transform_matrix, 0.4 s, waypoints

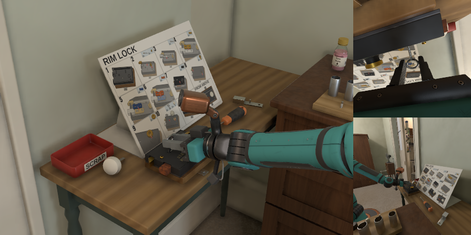R 710 113 86, 83 49 -26, -50 87 5, 29. Base. Camera -200 497 725, 79 -35 -50, -40 -92 1
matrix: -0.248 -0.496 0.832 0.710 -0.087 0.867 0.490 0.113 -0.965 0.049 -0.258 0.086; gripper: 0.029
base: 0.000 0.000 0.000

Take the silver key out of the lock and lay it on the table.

matrix: -0.251 -0.496 0.831 0.710 -0.086 0.867 0.491 0.114 -0.964 0.052 -0.260 0.119; gripper: 0.000
